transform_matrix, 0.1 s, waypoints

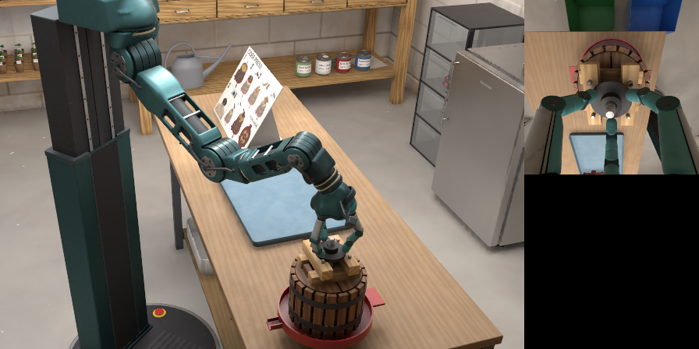R 675 -76 263, 2 -1 -100, -95 -30 -2, 52, tips 0 -33 152, 29 17 152, -32 19 153. Base. Camera 1106 -1163 1143, -42 75 -52, 86 50 2
matrix: 0.303 -0.953 0.023 0.675 -0.953 -0.303 -0.005 -0.076 0.012 -0.020 -1.000 0.263; gripper: 0.052; thumb: 0.000 -0.033 0.152; index: 0.029 0.017 0.152; middle: -0.032 0.019 0.153
base: 0.000 0.000 0.000

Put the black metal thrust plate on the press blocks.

matrix: 0.304 -0.952 0.028 0.672 -0.953 -0.304 -0.001 -0.072 0.010 -0.026 -1.000 0.295; gripper: 0.050; middle: -0.031 0.018 0.153
